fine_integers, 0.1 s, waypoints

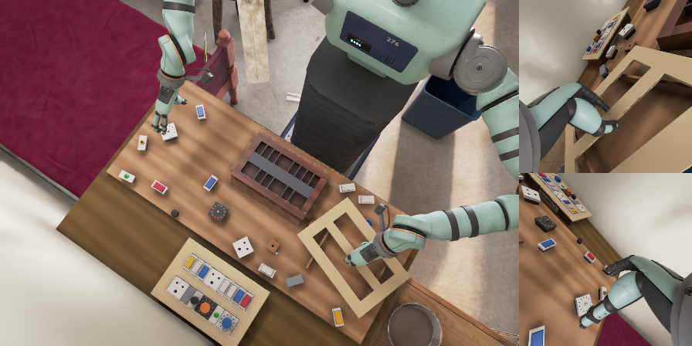R 508 -350 174, 0 0 -100, 100 0 0, 81, tips 13 -10 103, 18 89 104, 3 90 105. L 540 251 67, 0 0 -100, -93 36 0, 10, tips 13 -24 104, 13 -56 105, 5 -37 57. Base. Camera 708 57 1107, -20 -13 -97, -55 83 0
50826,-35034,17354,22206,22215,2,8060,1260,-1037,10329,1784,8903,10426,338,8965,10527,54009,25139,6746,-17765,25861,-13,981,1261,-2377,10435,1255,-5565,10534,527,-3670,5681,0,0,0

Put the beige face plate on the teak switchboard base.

50818,-35056,17349,22220,22233,0,8060,1258,-1031,10331,1784,8896,10429,337,8960,10529,52886,21154,9028,-17760,25870,-6,0,1391,-4048,9931,1502,-3966,10039,527,-3672,5415,-1,10,1
